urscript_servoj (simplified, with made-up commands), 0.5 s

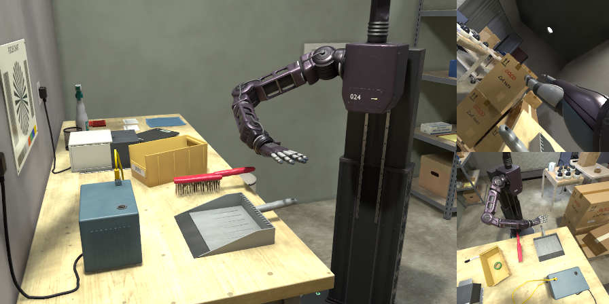R joints 45 58 -69 103 -41 21 98, 475 -91 125, 25 52 -81, 34 74 58, 42, tips 57 73 73, 29 123 78, 5 132 82, -19 122 82, -41 103 70. Torso joints 802. Camera 1487 415 556, -78 -55 -30, -58 82 0
servoj([0.7776, 1.0170, -1.2109, 1.7890, -0.7155, 0.3692, 1.7083])
rq_move(123)
set_thumb([0.057, 0.073, 0.073])
set_index([0.029, 0.123, 0.078])
set_middle([0.005, 0.132, 0.082])
set_ring([-0.019, 0.122, 0.082])
set_little([-0.041, 0.103, 0.070])
set_torso([0.802])

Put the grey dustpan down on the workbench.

halt
